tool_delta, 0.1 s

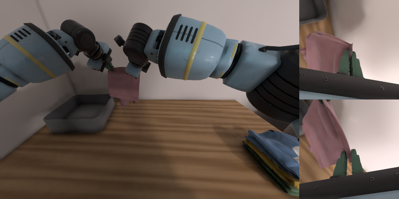R -58 117 472, -15 53 83, 45 -71 54, 11. L -202 117 533, 11 64 76, 33 -75 58, 4. Base. Head 0 30. Camera 1180, 0 50 87, 100 0 0

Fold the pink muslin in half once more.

R509518531495505492495 L516512517491504492496 B500500500
